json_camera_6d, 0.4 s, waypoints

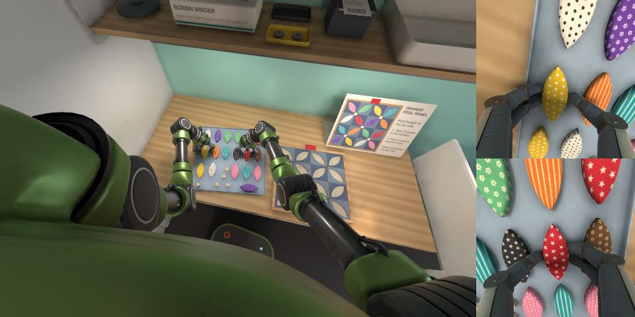R 51 -29 987, 0 46 89, 99 10 -5, 39, tips 0 -29 146, 12 27 147, -12 28 147. L -191 -42 994, 0 46 89, 100 -6 3, 40, tips 0 29 145, 12 -28 146, -12 -29 146. Base. Camera 882, 0 -46 -89
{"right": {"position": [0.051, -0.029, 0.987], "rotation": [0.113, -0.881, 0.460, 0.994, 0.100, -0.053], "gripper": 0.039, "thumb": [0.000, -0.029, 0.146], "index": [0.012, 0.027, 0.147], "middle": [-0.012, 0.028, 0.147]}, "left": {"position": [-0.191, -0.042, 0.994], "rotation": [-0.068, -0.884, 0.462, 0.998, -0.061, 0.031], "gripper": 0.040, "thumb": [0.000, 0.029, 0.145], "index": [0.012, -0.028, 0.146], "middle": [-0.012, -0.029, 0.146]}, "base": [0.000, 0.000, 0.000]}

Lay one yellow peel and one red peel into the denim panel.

{"right": {"position": [0.052, -0.040, 0.963], "rotation": [0.120, -0.879, 0.462, 0.993, 0.108, -0.053], "gripper": 0.017, "thumb": [0.000, -0.006, 0.138], "index": [0.012, 0.009, 0.142], "middle": [-0.012, 0.009, 0.142]}, "left": {"position": [-0.183, -0.062, 0.974], "rotation": [-0.146, -0.876, 0.460, 0.989, -0.130, 0.067], "gripper": 0.019, "thumb": [0.000, 0.013, 0.141], "index": [0.012, -0.016, 0.144], "middle": [-0.012, -0.016, 0.144]}, "base": [0.000, 0.000, 0.000]}
